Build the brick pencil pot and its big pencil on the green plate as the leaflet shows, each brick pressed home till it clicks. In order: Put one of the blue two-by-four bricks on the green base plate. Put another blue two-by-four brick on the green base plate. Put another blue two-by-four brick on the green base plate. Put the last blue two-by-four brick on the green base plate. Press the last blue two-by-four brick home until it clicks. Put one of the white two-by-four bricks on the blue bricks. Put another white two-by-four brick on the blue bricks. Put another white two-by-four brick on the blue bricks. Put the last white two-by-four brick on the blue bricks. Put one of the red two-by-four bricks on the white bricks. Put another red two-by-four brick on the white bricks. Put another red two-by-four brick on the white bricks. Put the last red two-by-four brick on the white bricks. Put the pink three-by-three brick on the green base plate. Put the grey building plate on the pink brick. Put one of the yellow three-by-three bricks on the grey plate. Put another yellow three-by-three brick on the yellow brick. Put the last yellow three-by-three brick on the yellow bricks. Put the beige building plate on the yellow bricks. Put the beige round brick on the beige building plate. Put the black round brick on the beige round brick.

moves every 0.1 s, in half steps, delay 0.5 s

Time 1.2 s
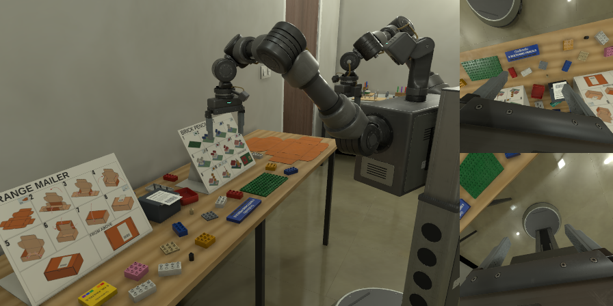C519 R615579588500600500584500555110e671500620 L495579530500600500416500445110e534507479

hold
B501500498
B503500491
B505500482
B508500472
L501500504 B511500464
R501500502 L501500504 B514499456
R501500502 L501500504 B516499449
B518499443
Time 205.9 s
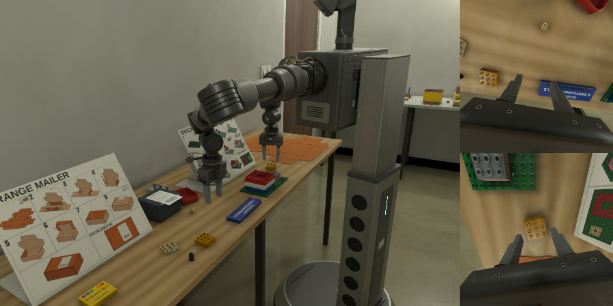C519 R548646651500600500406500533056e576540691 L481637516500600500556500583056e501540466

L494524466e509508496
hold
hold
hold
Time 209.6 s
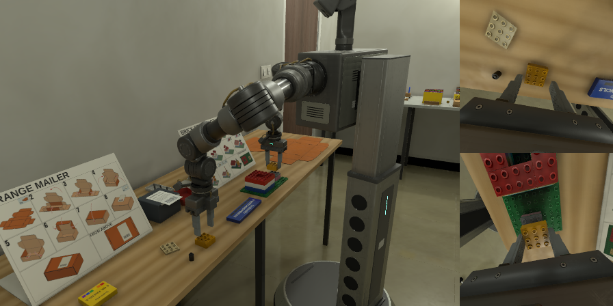C519 R547644615500600500416500554046e563548667 L476646490500600500557500582056e514540459

R500504502
R501510502
R503512503
R502510500
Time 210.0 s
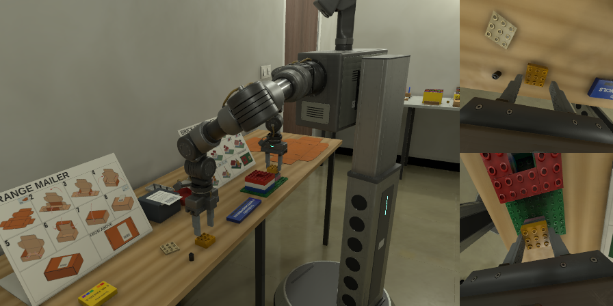C519 R547644615500600500416500554046e563549667 L476646490500600500557500582056e514540459

R500508500
R500508500
R502514500
R502522500
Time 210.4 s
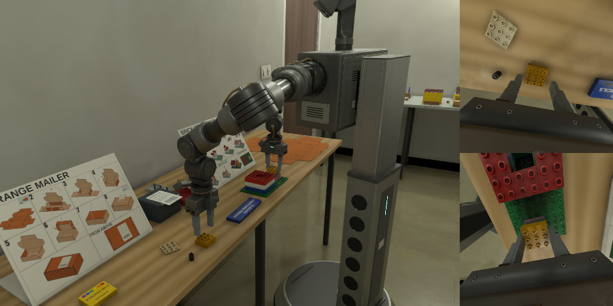C519 R547646615500600500416500554046e563550667 L476646490500600500557500582056e514540459

R502528500
R502530500
hold
R502526500
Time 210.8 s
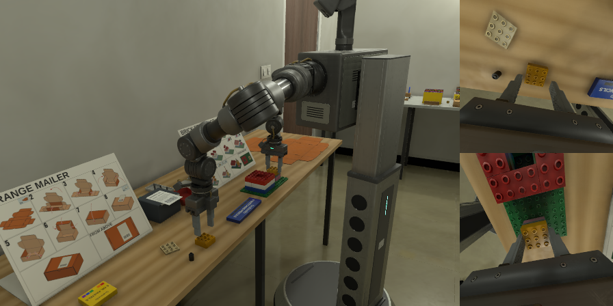C519 R547647615499600500416499554046e563551667 L476646490500600500557500582056e514540459

R502514500
R502504500
R502500500
hold
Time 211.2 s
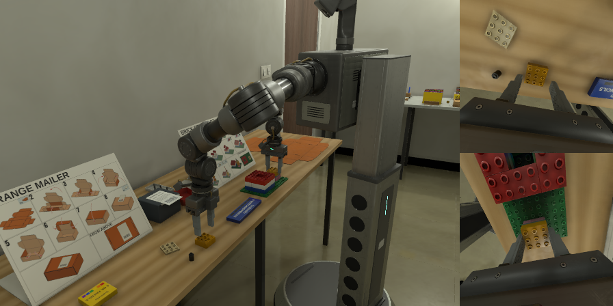C519 R547647615499600500416500554046e563551667 L477646490500600500557500582056e514540459

hold
hold
hold
L502520499
L502538499500502502500
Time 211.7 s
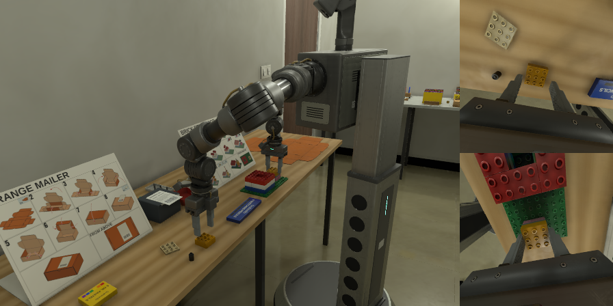C519 R547647615499600500416499554046e563551667 L476646490500600500557500582056e514540459

L500546498
L500542498
L500526500
hold
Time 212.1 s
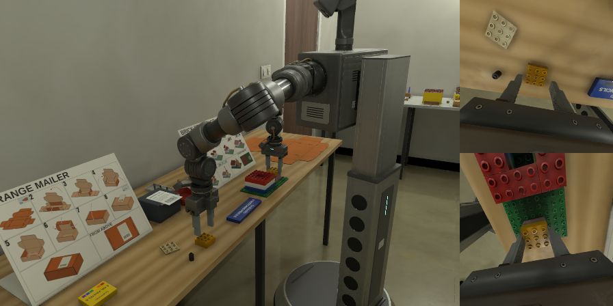C519 R547647615499600500416499554046e563551667 L476646490500600500557500582056e513540459

hold
hold
hold
R500500500500500498510 L502500500500500500460
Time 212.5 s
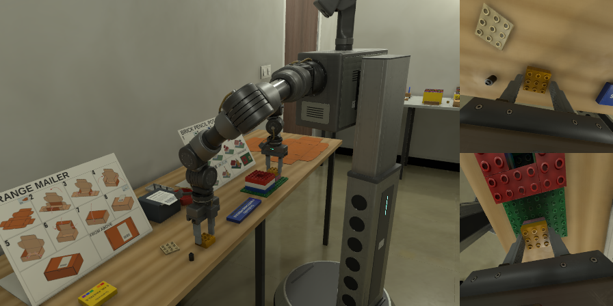C519 R547647615499600500416499554046e564551667 L476655490500600500558500582056e510542461

R500500500500500498509 L502500500500500500460
L502500500500500500460
L500500500500500500460
L500500500500500500490
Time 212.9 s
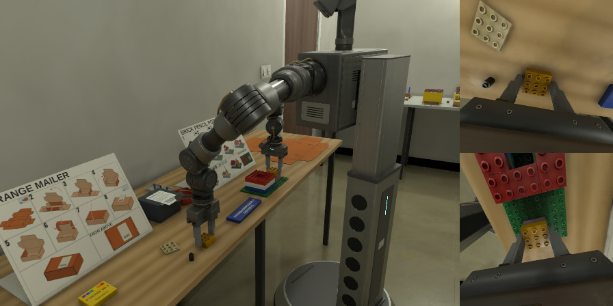C519 R547647615499600500416499554046e563551667 L476655490500600500558500582056e510542461

L500500500500500500490
R500496502 L500496500500500500490
R500478502 L500474500e517496490
R501456504500502500500 L502448500e529492485
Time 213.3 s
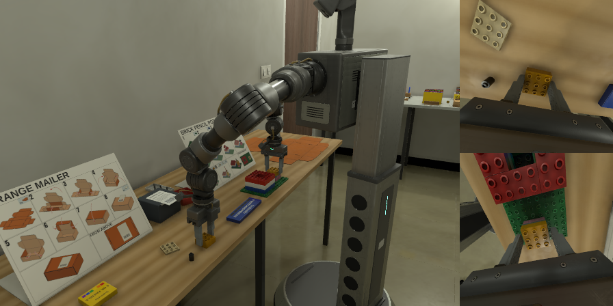C519 R547647615500600500416500554055e563551667 L477655490500600500558500582046e510542461

R507434520500508502500 L502418500e536480480
R511420540500514502500 L502402507e531472483
R513414555500518500500e520416552 L508418541e502480499
R513410561498518500500e525400550 L513448580500498498500e470492511
R515412562499518498500e534406554 L516476607e443504531
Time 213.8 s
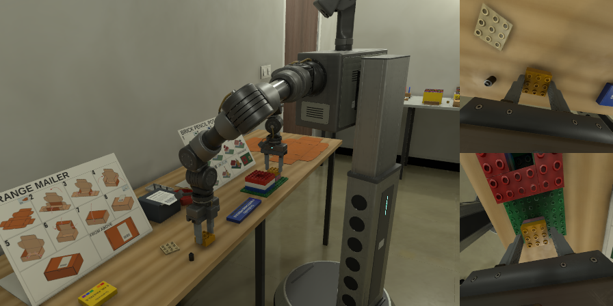C519 R547643616500600500416500554055e563548668 L476650490500600500558500582046e513541459

R515412564500518498500e541404552 L518488616
R515412564500520500500e548400547 L521492621500500500500
R516412566500520500500e556406549 L525494620500498500500
R516412566500520500500e560422548 L530494619
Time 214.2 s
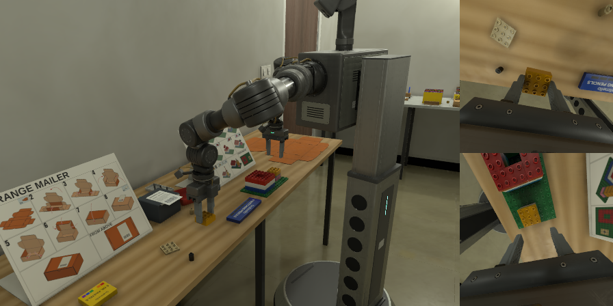C519 R550624627499600500423499564055e567532677 L478634500500600500557500582046e515537458

R516412566500518498500e564432547 L532494617
R514414566500518498500e567436544 L537496615
R514414566500518498500e571436538 L541496614
R516414566500518500500e576426527 L546496613500498500500
